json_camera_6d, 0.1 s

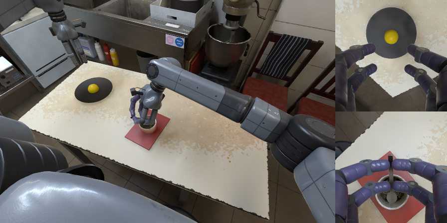R -134 33 706, -51 69 51, -40 -72 57, 2, tips 22 -11 156, 22 11 156, -22 11 156, -22 -11 156. L -443 -268 794, 0 62 78, 54 66 -52, 56, tips 22 38 176, 22 -38 176, -22 -38 176, -22 38 176. Camera 676, 0 -62 -78
{"right": {"position": [-0.134, 0.033, 0.706], "rotation": [-0.762, -0.089, -0.641, -0.397, -0.718, 0.572], "gripper": 0.002, "thumb": [0.022, -0.011, 0.156], "index": [0.022, 0.011, 0.156], "middle": [-0.022, 0.011, 0.156], "ring": [-0.022, -0.011, 0.156]}, "left": {"position": [-0.443, -0.268, 0.794], "rotation": [0.840, -0.423, 0.340, 0.542, 0.658, -0.523], "gripper": 0.056, "thumb": [0.022, 0.038, 0.176], "index": [0.022, -0.038, 0.176], "middle": [-0.022, -0.038, 0.176], "ring": [-0.022, 0.038, 0.176]}}

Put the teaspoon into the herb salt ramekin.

{"right": {"position": [-0.133, 0.035, 0.709], "rotation": [-0.762, -0.089, -0.641, -0.396, -0.719, 0.571], "gripper": 0.000, "thumb": [0.022, -0.009, 0.154], "index": [0.022, 0.007, 0.154], "middle": [-0.022, 0.007, 0.154], "ring": [-0.022, -0.006, 0.153]}, "left": {"position": [-0.443, -0.268, 0.794], "rotation": [0.840, -0.423, 0.340, 0.542, 0.658, -0.522], "gripper": 0.056, "thumb": [0.022, 0.038, 0.176], "index": [0.022, -0.037, 0.176], "middle": [-0.022, -0.038, 0.176], "ring": [-0.022, 0.037, 0.176]}}
